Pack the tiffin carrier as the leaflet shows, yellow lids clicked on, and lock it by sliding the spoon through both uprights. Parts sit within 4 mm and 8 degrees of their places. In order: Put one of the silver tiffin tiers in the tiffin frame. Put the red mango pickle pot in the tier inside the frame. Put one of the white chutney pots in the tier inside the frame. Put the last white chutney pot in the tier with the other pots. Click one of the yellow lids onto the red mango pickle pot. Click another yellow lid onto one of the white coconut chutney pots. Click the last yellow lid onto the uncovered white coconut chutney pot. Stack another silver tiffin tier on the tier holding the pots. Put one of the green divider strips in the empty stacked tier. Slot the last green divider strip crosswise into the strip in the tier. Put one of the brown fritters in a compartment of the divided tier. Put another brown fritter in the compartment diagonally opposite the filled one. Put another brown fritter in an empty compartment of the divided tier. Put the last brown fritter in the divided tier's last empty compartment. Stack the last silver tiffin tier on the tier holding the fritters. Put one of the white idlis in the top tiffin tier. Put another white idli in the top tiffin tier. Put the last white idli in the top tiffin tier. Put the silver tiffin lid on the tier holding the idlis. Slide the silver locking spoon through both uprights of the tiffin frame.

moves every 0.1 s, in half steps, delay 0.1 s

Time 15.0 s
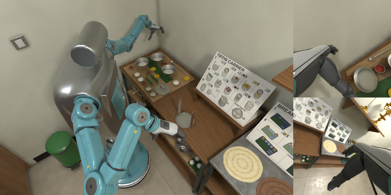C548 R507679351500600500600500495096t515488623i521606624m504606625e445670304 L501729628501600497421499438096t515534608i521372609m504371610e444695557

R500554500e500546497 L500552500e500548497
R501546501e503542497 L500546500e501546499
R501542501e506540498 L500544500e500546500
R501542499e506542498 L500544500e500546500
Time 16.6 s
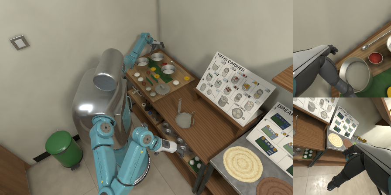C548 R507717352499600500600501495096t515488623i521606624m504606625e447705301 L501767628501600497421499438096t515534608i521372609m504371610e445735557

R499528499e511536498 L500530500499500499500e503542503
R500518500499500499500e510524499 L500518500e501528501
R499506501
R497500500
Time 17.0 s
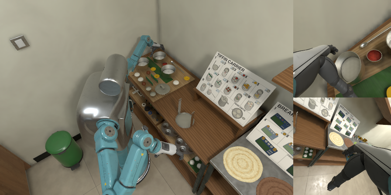C548 R507722352500600500600500495096t515488623i521606624m504606625e449712300 L501772628502600497421499438096t515534608i521372609m504371610e446744557

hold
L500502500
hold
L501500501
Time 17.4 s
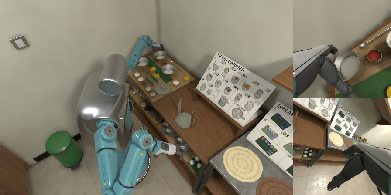C548 R507722351500600500600500495096t515488623i521606624m504606625e448712300 L501772628501600497421499438096t515534608i521372609m504371610e445743558

L505502506500494500500
L512502511501486499500
L519502515501476499500
L522502518500470500500
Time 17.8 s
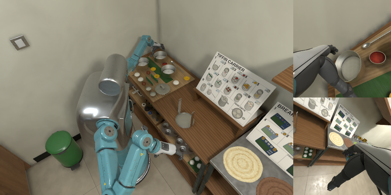C548 R507722351500600500600500495096t515488623i521606624m504606625e448712300 L502772630502600497426500433096t515534608i521372609m504371610e446743558

L520502520500470500500
L519502518501470499500
L517502517501476499500
L515502514500484500500
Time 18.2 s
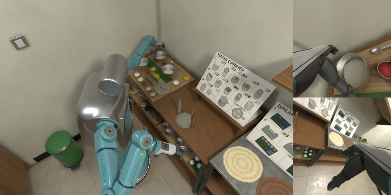C548 R507722351500600500600500495096t515488623i521606624m504606625e448712300 L507773634503600498442500418096t515534608i521372609m504371610e451741558

L509500508501492501500
hold
hold
hold
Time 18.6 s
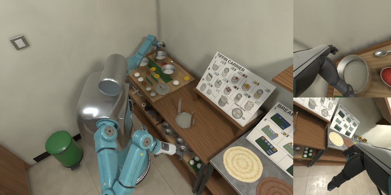C548 R507722351500600500600500495096t515488623i521606624m504606625e448712300 L508773635502600498447500415096t515534608i521372609m504371610e453739558

L499520499499500499500
L499538499
L500542500
L501534501
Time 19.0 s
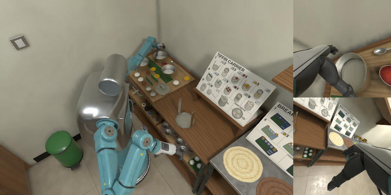C548 R507722351500600500600500495096t515488623i521606624m504606625e448712300 L508778635503600497447499415096t515534608i521372609m504371610e453741557

L500528500
L500524500
L500516500
hold
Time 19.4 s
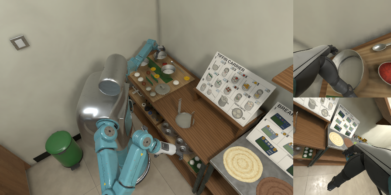C548 R507722351500600500600500495096t515488623i521606624m504606625e448712300 L508784635503600498447499415096t515534608i521372609m504371610e454742557

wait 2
Lt500495505i500506505m500506505
Lt500489508i500511509m500511509
Lt500488508i500512509m500512509
Lt500492505i500513508m500512508
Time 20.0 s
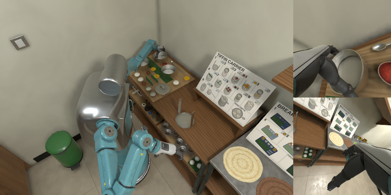C548 R507722351500600500600500495096t515488623i521606624m504606625e448712300 L508784635503600498447500415096t515529613i521377613m504377615e454742556

Lt500504498i500503501m500507504
Lt500498500i500507502m500502499
Lt500487506i499511504m500503499
Lt501477510i499515505m500504499
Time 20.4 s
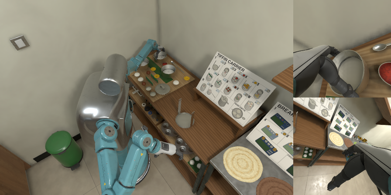C548 R507722351500600500600500495096t515488623i521606624m504606625e448712300 L508784635503600498447500415096t515529613i521384617m504385620e454742557

L500496500m500505501
L500486500t501476508i499519507m500510503
L503466489
L508444466500502500500t500477507
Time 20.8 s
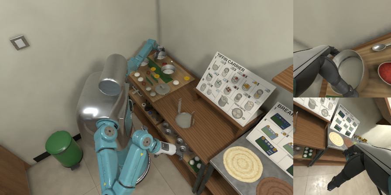C548 R507722352500600500600500495096t515488623i521606624m504606625e448712300 L508783635503600497447499415096t516524616i521384618m504384619e454742557

L511438440500504500500
L515440417500506500500
L518448403499506501500
L522454398499508501500
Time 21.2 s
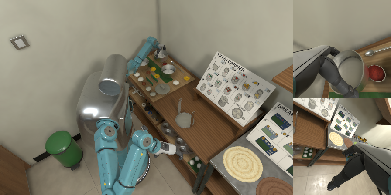C548 R507722351500600500600500495096t515488623i521606624m504606625e448712300 L510772626503600498445500416096t516524617i521383618m504384620e450747554

L522460395499510499500t499478507i499521507m501511503
L522464392497510500500
L522466392497510500500
L522466392499510501500
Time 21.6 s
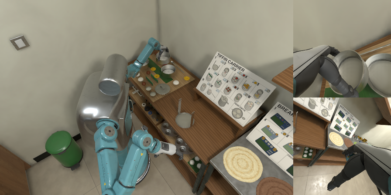C548 R507722351500600500600500495096t515488623i521606624m504606625e448712300 L515762601503600498440500420096t515524617i521383618m504384620e449754549

L522468389499512501500
L522468389497512500500
L523470391497512500500
L523470391500512500500e521494500
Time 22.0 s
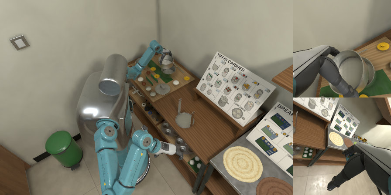C548 R507722351500600500600500495096t515488623i521606624m504606625e448712300 L519755578503600498433500425096t515524617i521383618m504384620e452757545

L523472391500512500500e510478518
L523472391497514500500e508460536
L522472389497514500500e510440547
L522474389497514500500e520428549
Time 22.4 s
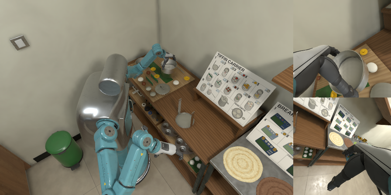C548 R507722351500600500600500495096t515488623i521606624m504606625e448712300 L524749555503600498427500432096t515524617i521383618m504384620e455753548

L522474389497512500500e535422539
L522476389497512500500e549422526
L522476389497512500500e562424512
L522478389497512500500t498478507e571426499
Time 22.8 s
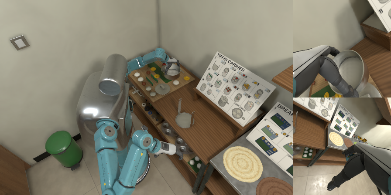C548 R507722351500600500600500495096t515488623i521606624m504606625e448712300 L529744531502600498421500439096t515524617i521383618m504384620e463737556

L523478391497512500500e576428486
L522478389497512500500e579430475
L522478389497512500500e580434461
L523478391499512499500e578440449
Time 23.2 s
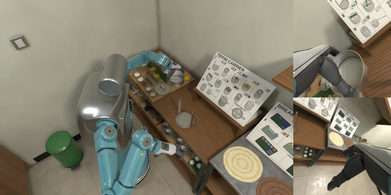C548 R507722351500600500600500495096t515488623i521606624m504606625e448712300 L533740508502600497416500446096t514524617i521384618m504384620e479722553

L522480389499512499500e576448438
L522482389499510501500e572450428
L522484389499510501500e564446424
L522484389499510499500t501478507e554438422
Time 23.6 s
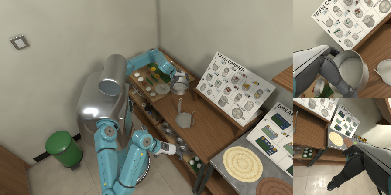C548 R507722351500600500600500495096t515488623i521606624m504606625e448712300 L538736484501600497412499453096t514524617i521384618m504384620e495711540

L521488391499508499500e546436419
L522494392499508499500e536434417
L518502409499508499500e524442428
L512510436e514464450
